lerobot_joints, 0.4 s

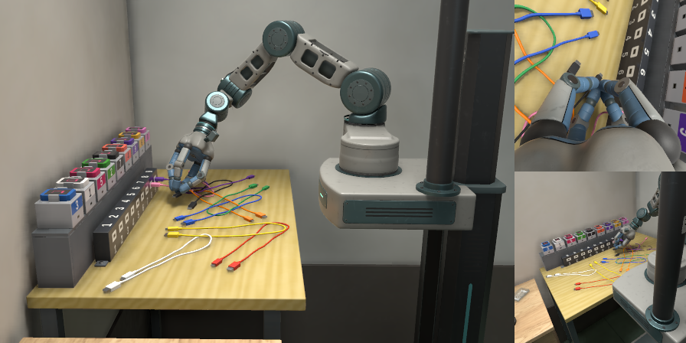R joints 94 -71 53 91 -48 21 19, 543 -114 52, 34 61 -72, 92 -35 14, 7, tips 0 -16 158, 8 0 158, 0 10 159, -10 0 159. Torso joints 589. Base. Camera 267 1257 479, 4 -96 -27, -100 -5 0
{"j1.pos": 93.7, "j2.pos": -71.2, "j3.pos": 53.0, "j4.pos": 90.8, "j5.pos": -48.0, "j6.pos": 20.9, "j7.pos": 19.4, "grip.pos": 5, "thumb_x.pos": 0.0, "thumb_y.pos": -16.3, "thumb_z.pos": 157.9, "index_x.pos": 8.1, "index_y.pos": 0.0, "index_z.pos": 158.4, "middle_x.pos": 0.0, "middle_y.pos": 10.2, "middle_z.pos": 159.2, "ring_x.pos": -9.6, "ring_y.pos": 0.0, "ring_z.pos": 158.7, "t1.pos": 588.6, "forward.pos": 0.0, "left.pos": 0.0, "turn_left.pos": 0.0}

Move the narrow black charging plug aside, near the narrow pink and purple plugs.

{"j1.pos": 93.2, "j2.pos": -71.2, "j3.pos": 51.3, "j4.pos": 91.2, "j5.pos": -48.2, "j6.pos": 21.4, "j7.pos": 20.8, "grip.pos": 0, "thumb_x.pos": 0.0, "thumb_y.pos": -3.3, "thumb_z.pos": 150.9, "index_x.pos": -11.4, "index_y.pos": 0.0, "index_z.pos": 146.0, "middle_x.pos": 0.0, "middle_y.pos": -11.7, "middle_z.pos": 145.7, "ring_x.pos": 10.9, "ring_y.pos": 0.0, "ring_z.pos": 145.7, "t1.pos": 588.6, "forward.pos": 0.0, "left.pos": 0.0, "turn_left.pos": 0.0}
